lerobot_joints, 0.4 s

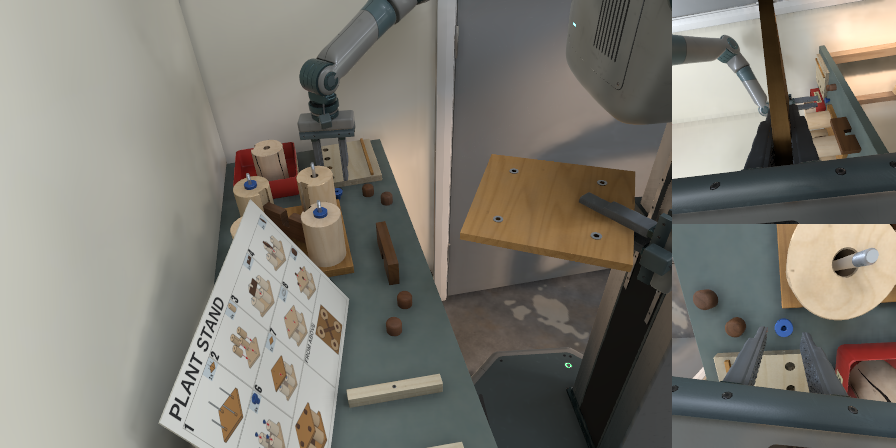R joints 53 56 -84 96 66 -69 -42, 533 -382 73, -1 0 -100, 100 -7 -1, 46. L joints 8 41 -125 122 -108 -61 7, 79 -5 214, 55 -84 0, 0 0 -100, 15. Torso joints 911. Base. Camera 434 669 768, 8 -77 -63, -99 -1 -12
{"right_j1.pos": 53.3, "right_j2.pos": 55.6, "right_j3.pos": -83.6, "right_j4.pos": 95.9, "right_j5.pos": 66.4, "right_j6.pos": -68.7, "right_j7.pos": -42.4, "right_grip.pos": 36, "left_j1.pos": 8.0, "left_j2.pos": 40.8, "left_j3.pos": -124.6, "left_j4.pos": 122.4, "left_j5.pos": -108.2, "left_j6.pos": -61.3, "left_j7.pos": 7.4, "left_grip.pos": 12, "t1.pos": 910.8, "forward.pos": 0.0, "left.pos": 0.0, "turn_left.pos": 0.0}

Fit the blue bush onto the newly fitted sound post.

{"right_j1.pos": 52.7, "right_j2.pos": 55.2, "right_j3.pos": -83.7, "right_j4.pos": 95.3, "right_j5.pos": 65.7, "right_j6.pos": -67.9, "right_j7.pos": -42.3, "right_grip.pos": 36, "left_j1.pos": 8.0, "left_j2.pos": 40.7, "left_j3.pos": -124.7, "left_j4.pos": 122.0, "left_j5.pos": -109.1, "left_j6.pos": -61.6, "left_j7.pos": 7.7, "left_grip.pos": 0, "t1.pos": 911.0, "forward.pos": 0.0, "left.pos": -0.1, "turn_left.pos": 0.0}
